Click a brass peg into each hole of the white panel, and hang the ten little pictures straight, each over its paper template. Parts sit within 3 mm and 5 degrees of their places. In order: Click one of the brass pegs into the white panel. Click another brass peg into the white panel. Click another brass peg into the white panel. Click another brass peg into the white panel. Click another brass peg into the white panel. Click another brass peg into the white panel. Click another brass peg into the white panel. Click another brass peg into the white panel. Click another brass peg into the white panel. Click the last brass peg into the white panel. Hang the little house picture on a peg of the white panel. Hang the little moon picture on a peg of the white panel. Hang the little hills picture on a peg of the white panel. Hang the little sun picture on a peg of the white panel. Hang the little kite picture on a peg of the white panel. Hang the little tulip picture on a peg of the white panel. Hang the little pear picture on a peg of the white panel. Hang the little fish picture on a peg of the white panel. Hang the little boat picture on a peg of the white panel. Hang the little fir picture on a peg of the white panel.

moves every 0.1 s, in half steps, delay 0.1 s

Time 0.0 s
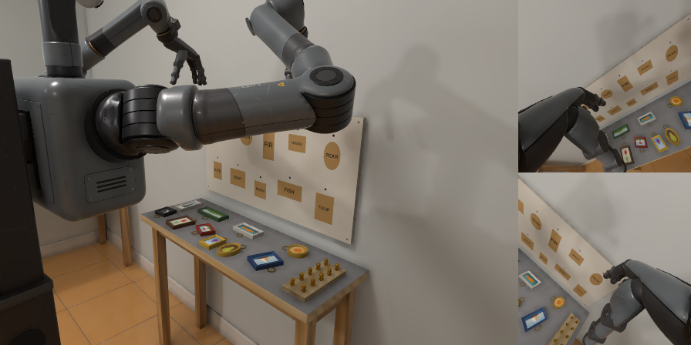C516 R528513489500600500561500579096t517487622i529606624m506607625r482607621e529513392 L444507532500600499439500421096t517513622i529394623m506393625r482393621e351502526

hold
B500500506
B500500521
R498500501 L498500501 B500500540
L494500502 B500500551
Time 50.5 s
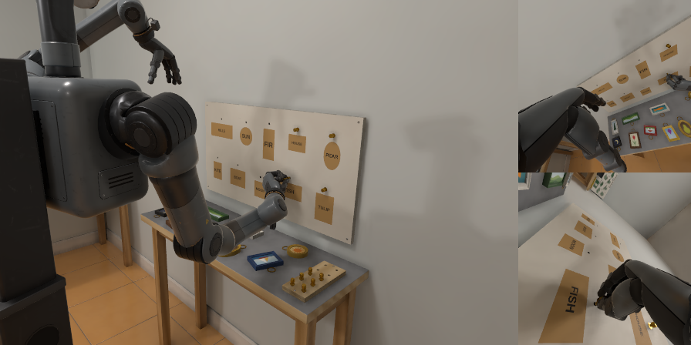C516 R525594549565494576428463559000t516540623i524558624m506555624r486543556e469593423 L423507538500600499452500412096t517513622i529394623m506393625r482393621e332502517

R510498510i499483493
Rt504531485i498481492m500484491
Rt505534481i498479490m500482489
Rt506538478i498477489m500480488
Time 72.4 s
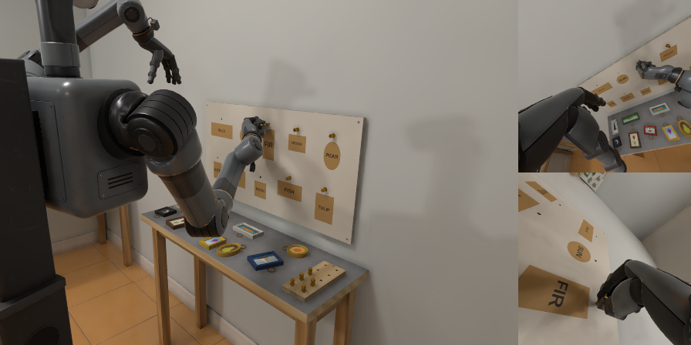C516 R505548569565485575426465557000t516540623i524553623m506558625r486543557e471586438 L423507538500600499452500412096t517513622i529394623m506393625r482393621e332502517

R509496509t503527487i499491496m500478487
R513498511
R510500507t504529486i499490495m500477486
Rt505533482i499488494m500476484r500500501
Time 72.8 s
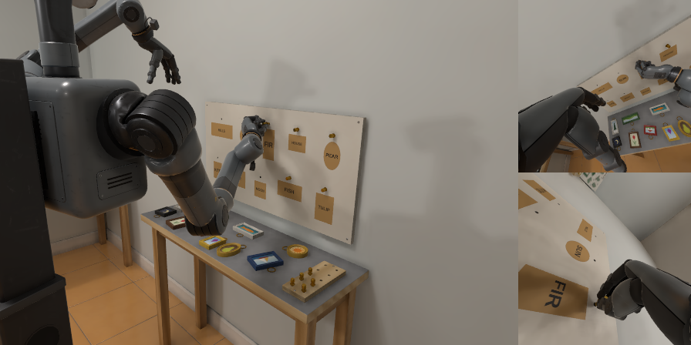C516 R505547570564485575426465557000t516540623i524553623m506558625r486543556e472585439 L423507538501600500452500412096t517513622i529394623m506393625r482393621e332502517

Rt505537480i499486493m500474483
Rt505538478i499485493m500473482
R505502504
R500502497
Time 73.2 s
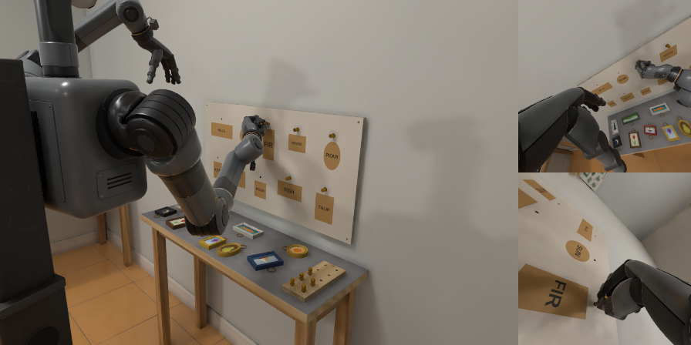C516 R505547570564485575426465557000t517540623i524553623m506558624r486543557e472585439 L423507538501600500452500412096t517513622i529394623m506393625r482393621e332502517

R494502495
R492504496t505537480i499486494m500474483
R496502501t504530485i499490496m500477486r500500499
R507500510t503527487i499492496m500478487
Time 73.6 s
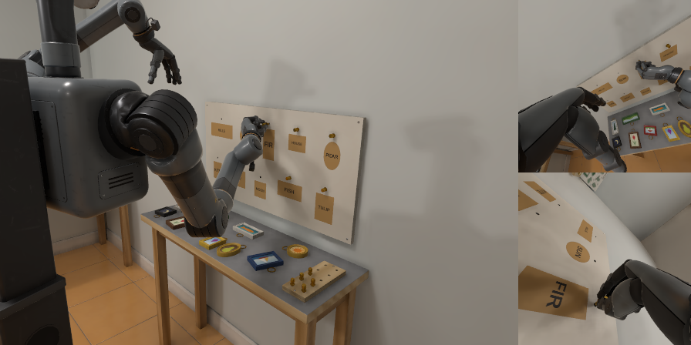C516 R504548569565485575426465557000t517540623i524553623m506558624r486543557e471586438 L424507538500600499452500412096t517513622i529394623m506393625r482393621e332502517

R511500512
Rt503530486i499490496m500478486
R510502507t504534483i499488495m500476485
Rt505537479i499486494m500474483r500500501
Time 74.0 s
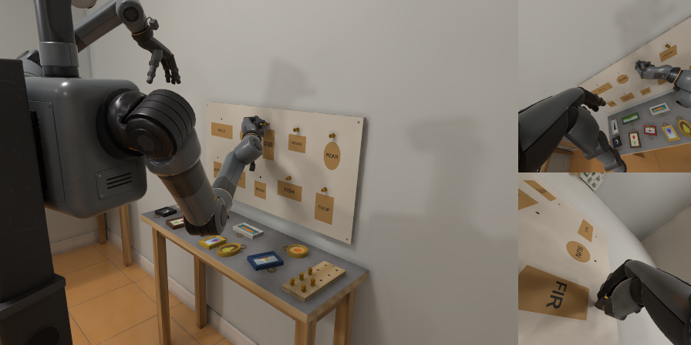C516 R505548570564485575426465557000t517539623i524553623m506558624r486543556e471585439 L423507537501600500452500412096t517513622i529394623m506393625r482393621e332502517

R508502507t506539477i499486493m500473482
R505502504
R499502498
R495502494
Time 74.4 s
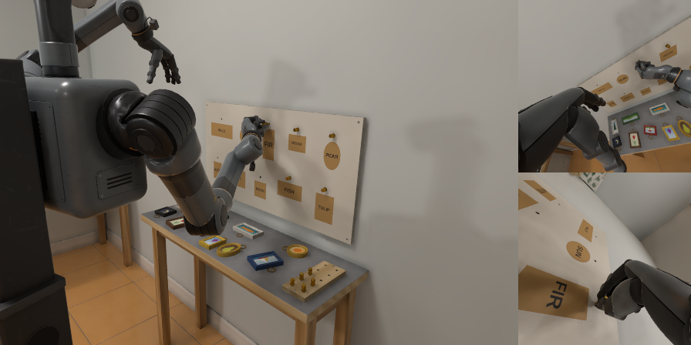C516 R505548570564485575426465557000t517540623i524553623m506558624r486543557e471585439 L423507538501600500452500412096t517513622i529394623m506393625r482393621e332502517

R497500490t505537480i499487494m500474483
R502496493t504530485i499490496m500477486r500500499
R511496505t503527488i499492497m500478487
R515498511t503527487
